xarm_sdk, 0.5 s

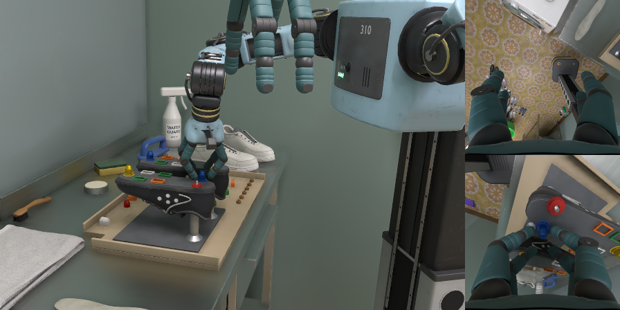R 397 -154 1076, 1 -26 -97, 100 1 0, 22, tips 19 -19 131, 19 19 131, -19 17 131, -19 -17 131. L 430 389 1361, 0 0 -100, 0 -100 0, 112, tips 19 66 131, 19 -66 131, -19 -66 131, -19 66 131. Base. Camera 574 853 1413, -23 -93 -28, -97 23 3
right.set_servo_cartesian([397.1, -153.6, 1075.5, 179.8, 15.0, 90.6])
right.set_gripper_position(167)
right.move_thumb(18.6, -18.8, 130.6)
right.move_index(18.6, 19.4, 131.4)
right.move_middle(-18.6, 17.1, 130.6)
right.move_ring(-18.6, -16.9, 130.7)
left.set_servo_cartesian([429.8, 389.2, 1361.2, 179.9, 0.1, 0.1])
left.set_gripper_position(850)
left.move_thumb(18.6, 66.1, 131.0)
left.move_index(18.6, -66.1, 131.0)
left.move_middle(-18.6, -66.1, 131.0)
left.move_ring(-18.6, 66.1, 131.0)
base.move(0.0, 0.0, 0.0)

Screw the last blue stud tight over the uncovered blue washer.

right.set_servo_cartesian([402.8, -153.1, 1075.9, 179.9, 15.1, 110.1])
right.set_gripper_position(166)
right.move_thumb(18.7, -19.0, 130.6)
right.move_index(18.6, 19.9, 131.4)
right.move_middle(-18.6, 18.7, 130.6)
right.move_ring(-18.6, -18.4, 130.9)
left.set_servo_cartesian([430.1, 389.0, 1361.1, 180.0, 0.1, 0.1])
base.move(0.0, -0.1, 0.0)
